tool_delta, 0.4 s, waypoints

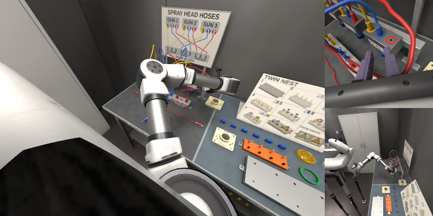R 243 412 576, -27 51 82, 95 3 30, 22. Base. Camera 594, 0 75 67, 100 0 0

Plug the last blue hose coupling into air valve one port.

R457458471486483526501
